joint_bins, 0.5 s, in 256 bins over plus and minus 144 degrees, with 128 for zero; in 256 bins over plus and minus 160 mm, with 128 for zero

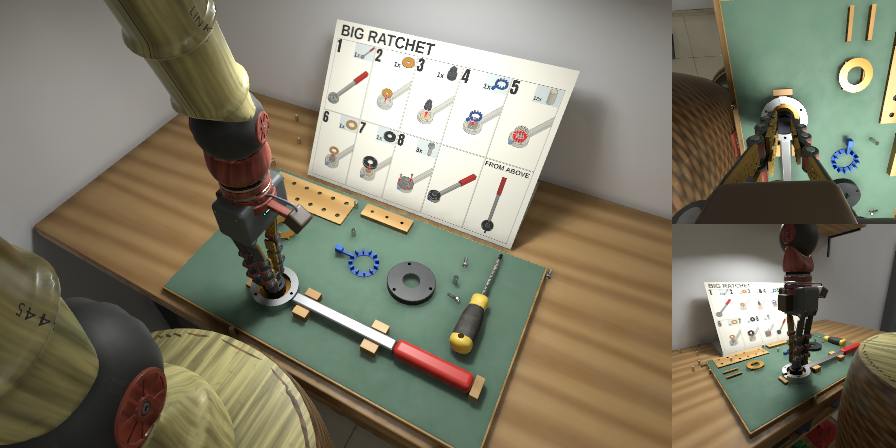R joints -14 -7 39 129 0 19 -73, 323 75 72, -1 0 -100, 100 -5 -1, 18. Torso joints 261. Camera 18 -244 654, 56 35 -75, 47 -88 -6

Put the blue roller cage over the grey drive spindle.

128 128 128 128 128 128 128 59 128
